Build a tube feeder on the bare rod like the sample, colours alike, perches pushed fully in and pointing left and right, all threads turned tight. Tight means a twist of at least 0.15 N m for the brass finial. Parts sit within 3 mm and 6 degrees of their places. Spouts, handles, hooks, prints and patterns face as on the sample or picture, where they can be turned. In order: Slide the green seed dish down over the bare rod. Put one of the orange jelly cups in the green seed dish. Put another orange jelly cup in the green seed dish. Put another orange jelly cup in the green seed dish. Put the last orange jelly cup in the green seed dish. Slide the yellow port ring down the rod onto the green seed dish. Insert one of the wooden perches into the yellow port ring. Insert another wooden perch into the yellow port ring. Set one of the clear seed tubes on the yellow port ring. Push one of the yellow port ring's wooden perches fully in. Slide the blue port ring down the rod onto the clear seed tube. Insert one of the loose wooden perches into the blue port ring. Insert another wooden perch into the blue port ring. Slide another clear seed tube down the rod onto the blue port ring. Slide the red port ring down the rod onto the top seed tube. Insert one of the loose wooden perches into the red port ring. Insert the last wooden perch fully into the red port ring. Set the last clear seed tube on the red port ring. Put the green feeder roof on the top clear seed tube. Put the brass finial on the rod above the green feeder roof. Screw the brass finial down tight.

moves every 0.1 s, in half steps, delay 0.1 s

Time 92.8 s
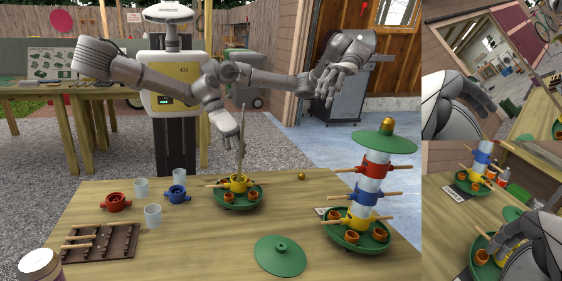C524 R510598445518597515553503415060t512513634i526589636m507590635r489543571e407523428 L587551445467586462557550565066t512490634i525408636m507408635r489456572e609562553

R389518478509474489500
R391522477509474489500e349530511
R391526474511474488500e352518526
R391526474511474488500
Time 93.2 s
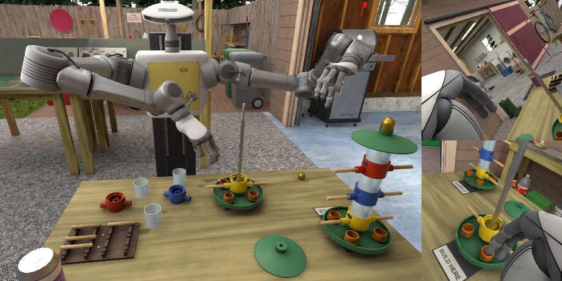C524 R490602441522595523567503426060t512513634i526589636m507590635r489543571e373530430 L587551445467586462557550565066t512490634i525408636m507408635r489456572e609563553

R395524476509474489500
R416520481506478491500
R441514485504486492500
R468506493
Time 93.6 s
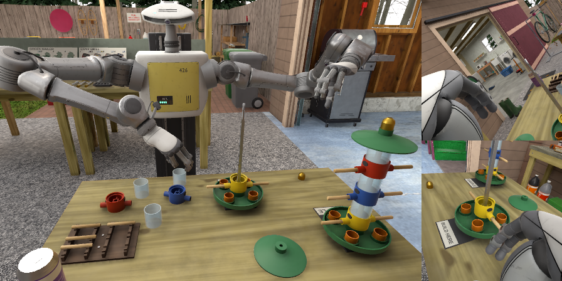C524 R471606436525591532579500438060t512513634i526589636m507590635r489543571e353530438 L587551445467587462557550565066t512490634i525408636m507408635r489456572e609563553

R489502498502498499500
hold
hold
R505516511
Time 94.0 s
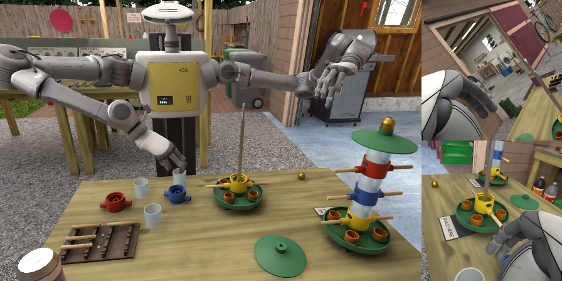C524 R468607436526591534580499440060t512513634i526589636m507590635r489543571e352530439 L587551445467587462557550565066t512490634i525408636m507408635r489456572e609563553

R512534521
R515540524
R512536521500500500500
R506534513
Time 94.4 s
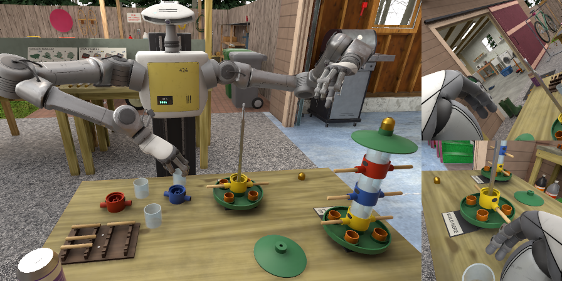C524 R471614440526591534580500440060t512513634i526589636m507590635r489543571e354540437 L587551445467587463557550565066t512490634i525408636m507408635r489456572e609563553

R502530506500500500500t500503500i500499500m500498500
R498520501t501506500i500495500m500495500
R498510501m500495500e505504497
Rt501504500i500495500m500495500
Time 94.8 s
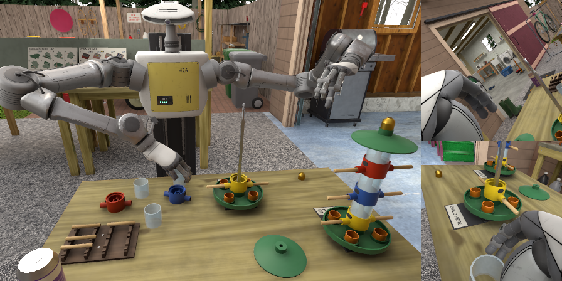C524 R472619440525591534580500440053t513517634i526586636m507586635r489543571e355545436 L587551445467587463557550565066t512490634i525408636m507408635r489456572e609563553

R498500501t501504500i500494500m500495500
Ri500494500m500495500
Rt501504500i500494500m500495500
Rt500499500i500499500m500495500
